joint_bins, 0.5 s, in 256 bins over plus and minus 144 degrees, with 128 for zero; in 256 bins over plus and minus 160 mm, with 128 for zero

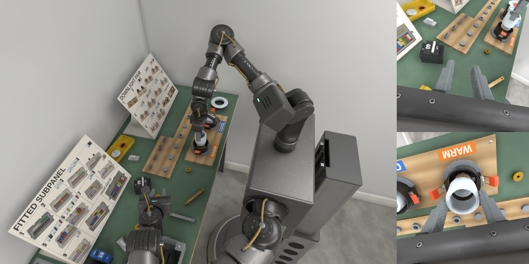R joints 121 32 -118 136 -64 11 8, 394 -223 113, 0 0 -100, -2 100 0, 55. L joints 82 63 -83 136 -35 -4 -90, 449 146 160, 30 -78 -54, -93 -36 0, 30. Torso joints 707. Base. Camera 148 536 1024, 21 -63 -75, -95 -30 -2

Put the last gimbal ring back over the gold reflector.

128 128 128 128 128 128 128 105 128 128 128 128 128 128 128 69 128 128 128 128
